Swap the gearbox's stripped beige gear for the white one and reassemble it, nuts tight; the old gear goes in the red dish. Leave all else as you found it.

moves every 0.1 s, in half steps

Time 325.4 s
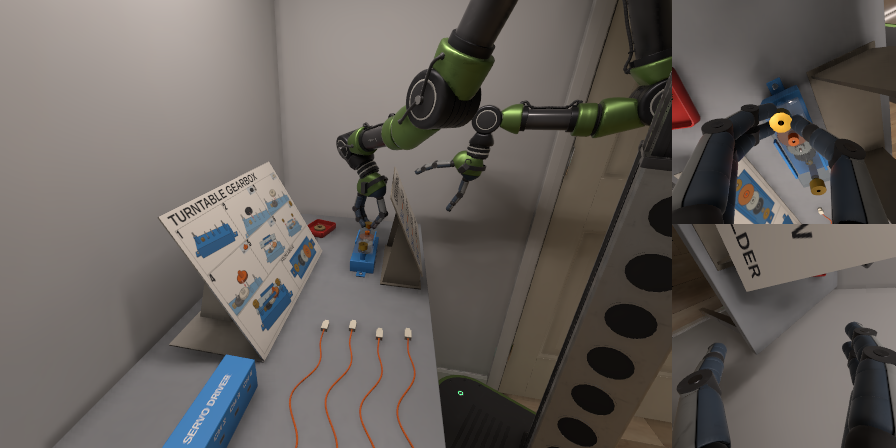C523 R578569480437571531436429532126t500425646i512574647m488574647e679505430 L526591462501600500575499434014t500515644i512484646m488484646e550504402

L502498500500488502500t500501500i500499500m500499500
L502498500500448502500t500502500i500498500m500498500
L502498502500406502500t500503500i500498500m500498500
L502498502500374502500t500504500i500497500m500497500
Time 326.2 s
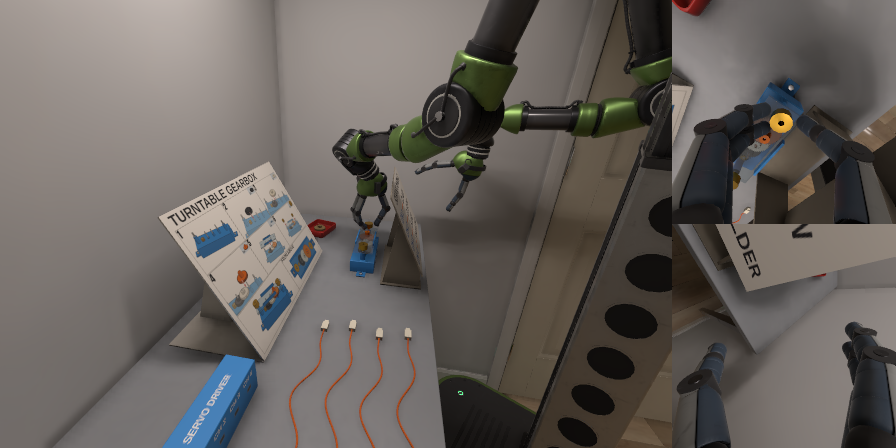C523 R578569480437571531437429532126t500425646i512574647m488574647e679505430 L527591463500600499591500542028t500523645i512478647m488478647e555510388

L500498500502358500500
L498498500502358500500
L498498500502360502500
L498498500502370502500
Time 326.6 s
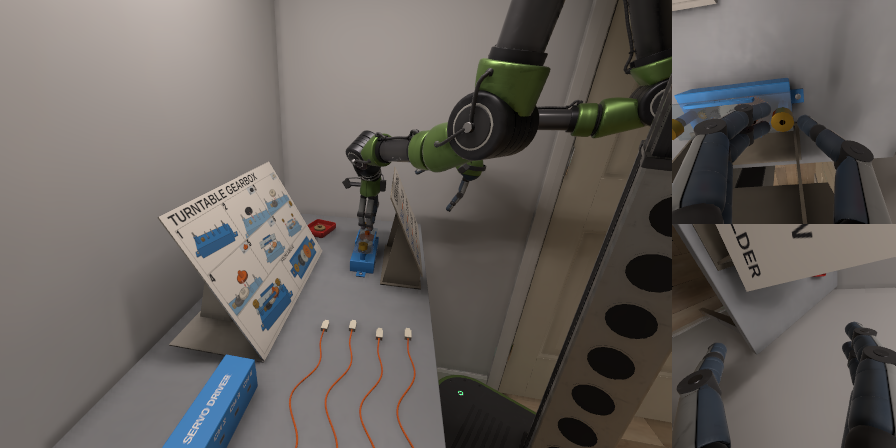C523 R578569480437571531437429532126t500425646i512574647m488574647e678505430 L526591463501600498530501595029t500524646i512478647m488478647e562513376

L498500500502380502500
L498498500504404503500
L500498500504440503500
hold
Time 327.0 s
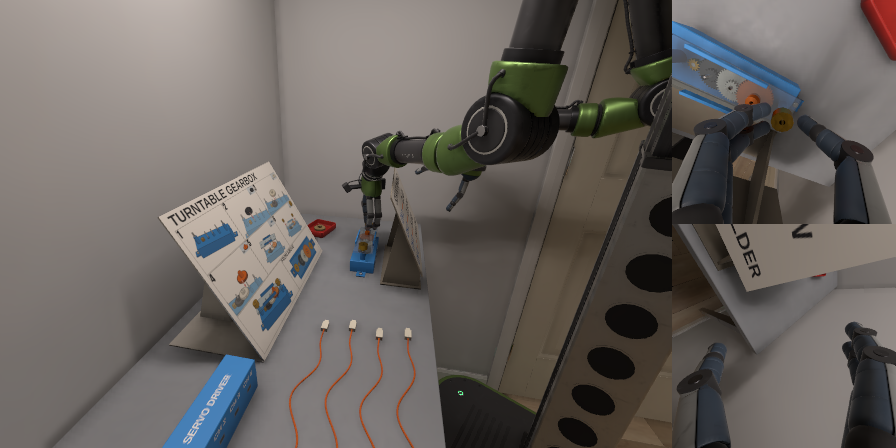C523 R578569480437571531437429532126t500425646i512574647m488574647e678505430 L526591463501600500479500598029t500524646i512478647m488478647e566514371

hold
hold
hold
Lt500494500i500505500m500505500
hold
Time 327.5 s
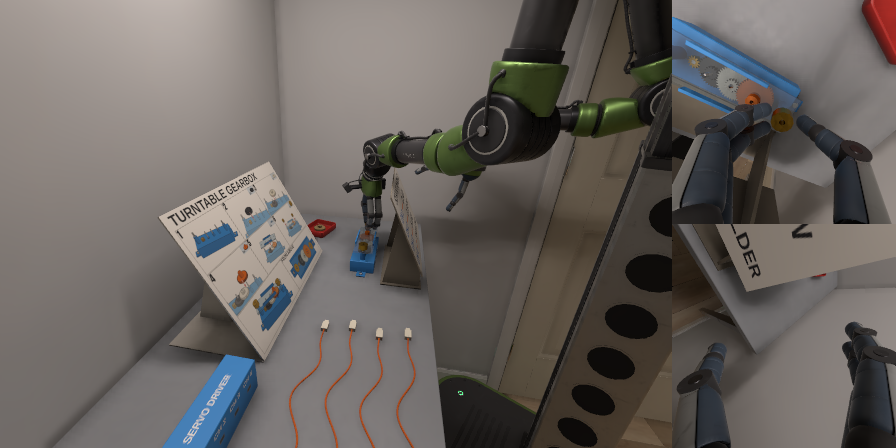C523 R578569480437571531437429532126t500425646i512574647m488574647e678505430 L526591463500600500478500598025t500521646i512479647m488479647e566514371

Lt500494500i500505500m500505500
Lt500494500i500505500m500505500
Li500505500m500505500
Lt500496498i500503499m500502499
Lt500492496i500506497m500504498
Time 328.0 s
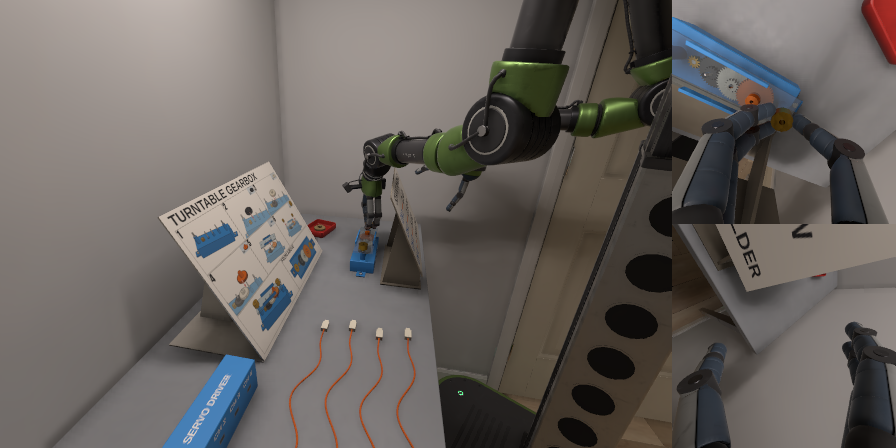C523 R578569480437571531437429532126t500425646i512574647m488574647e678505430 L526591463500600500478500598017t500517646i512483647m488484647e566514371

Lt500490495i500508496m500506497
L500500498500516500500t500489495m500507497
L502498498500548500500t500489495i500509497m500507497
L502498498500582500500t500489496
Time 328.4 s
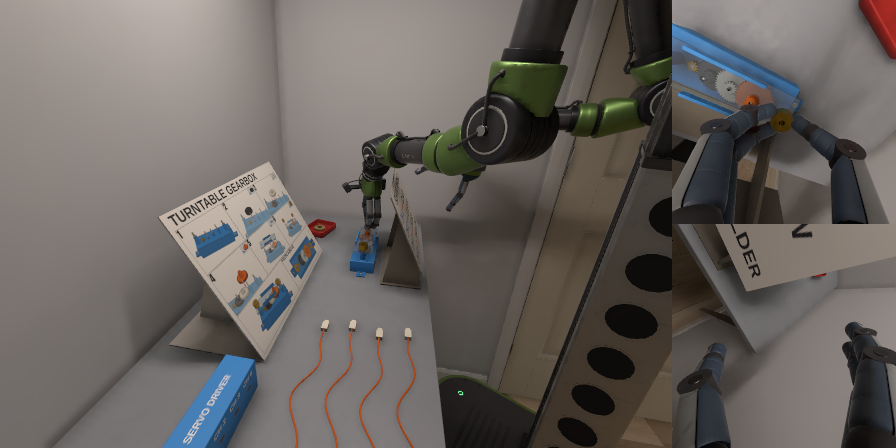C523 R578569480437571531437429532126t500425646i512574647m488574647e678505430 L526591463500600500487500599014t500516645i512484646m488485646e566514371

L502498498500604500500t500490497i500508498
L502498498502616500500t500489496i500508497
L502498498502620500500t500487495i500510497m500508498
L503498496500622498500t500486494i500511496m500509497
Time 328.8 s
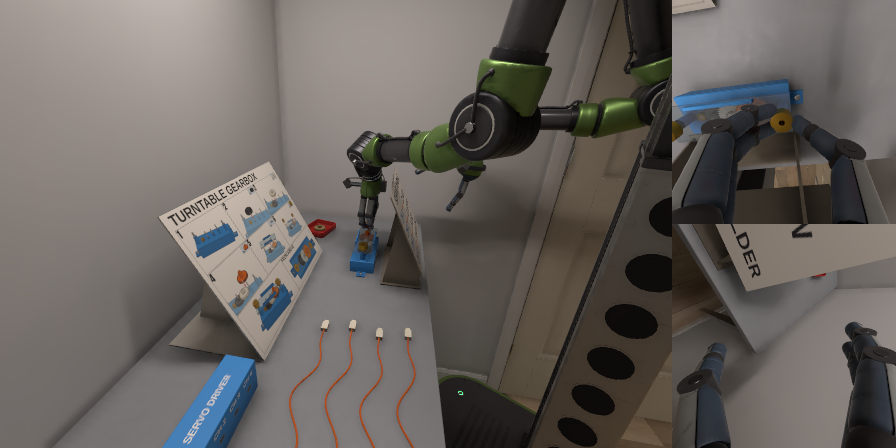C523 R578569480437571531437429532126t500425646i512574647m488574647e678505430 L526591463499600500549500587014t500516645i512484646m488485646e562513377

L503498496500624498500
L503498496500624498500
L503498496500622498500
L501498496498622500500
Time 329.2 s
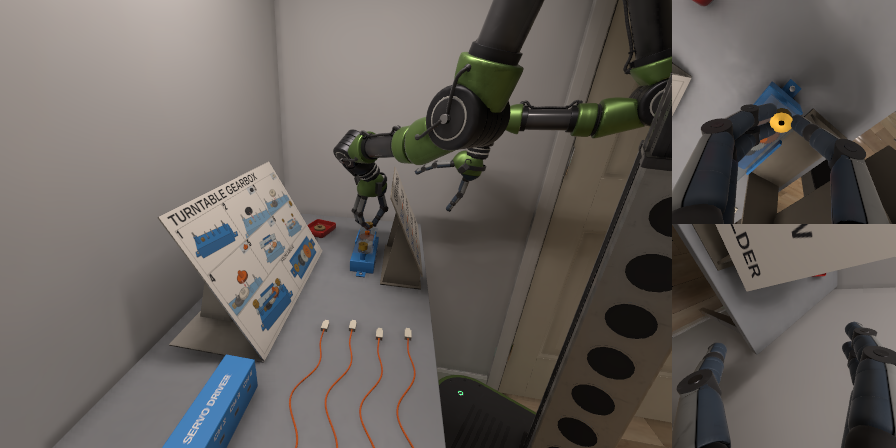C523 R578569480437571531437429532126t500425646i512574647m488574647e678505430 L526591463500600501591500541014t500515645i512484646m488485646e555510387

L501498496498622500500
L501498496498622500500
L500498498498622500500
L500498498498614500500
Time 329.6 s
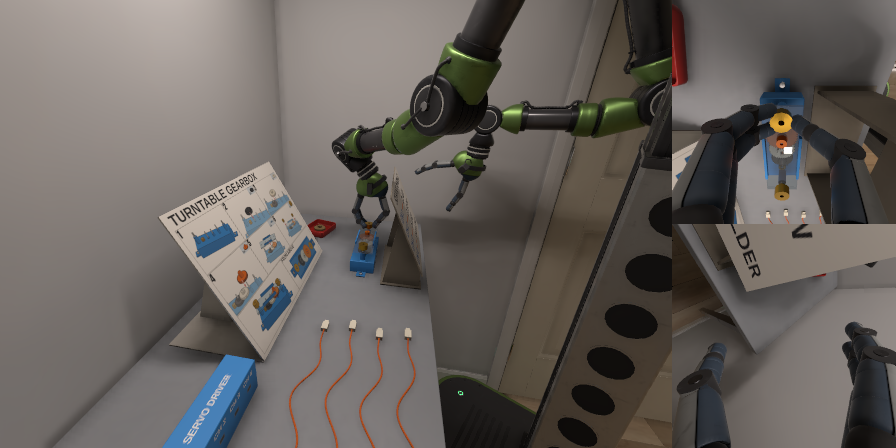C523 R578569480437571531437429532126t500425646i512574647m488574647e678505430 L526592462500600501593500463014t500515645i512484646m488485646e550506398

L500498498498578500500
L500498498498540500500
hold
hold
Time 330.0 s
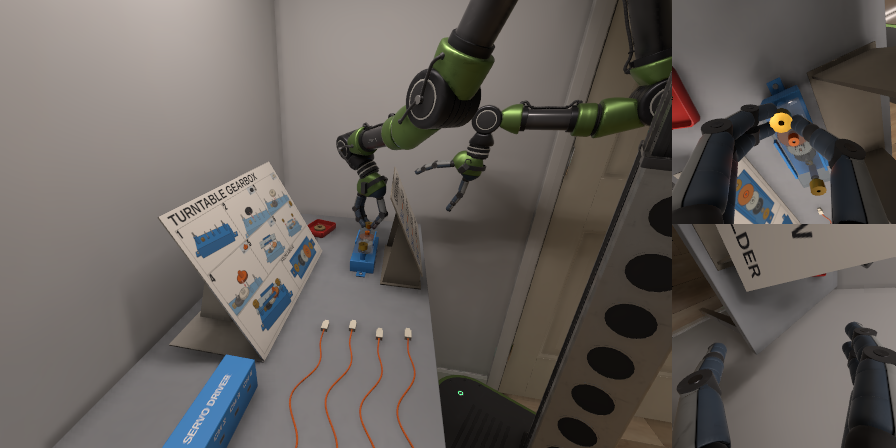C523 R578569480437571531436429532126t500425646i512574647m488574647e679505430 L526592462501600500575499434014t500515644i512484646m488485646e550504402

Lt500489496i500509497m500508497
Lt500494498i500505498m500505498
L502498498500498500500t500498500i500502500m500501500
L502498498500484500500t500501500i500499500m500499500
L502498500502444500500t500502500i500498500m500498500
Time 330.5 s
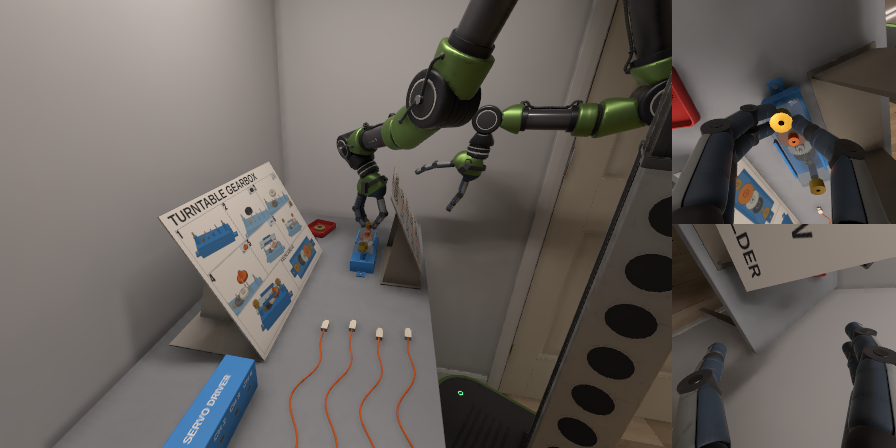C523 R578569480437571531437429532126t500425646i512574647m488574647e679505430 L526591462501600500575499434015t500516645i512483646m488484646e550504402

L502500500502402502500t500503500i500497500m500497500
L502500500500372502500t500504500i500496500m500496500
L502498500500362500500
L500498500500360498500
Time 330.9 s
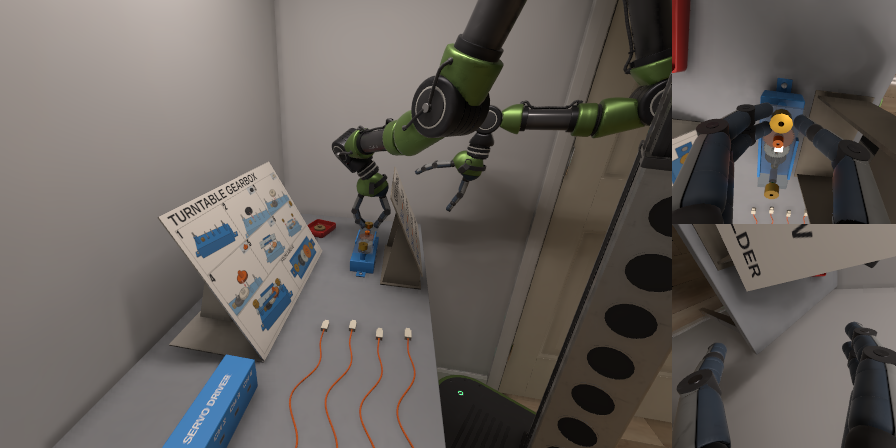C523 R578569480437571531437429532126t500425646i512574647m488574647e679505430 L527591463499600499600501494024t500520645i512479646m488480646e552508394

L500498500502360498500t500502500
L500500500502360500500t500502500m500499500
L500500500502360500500t500502500i500499500
L500498498502358500500m500499500
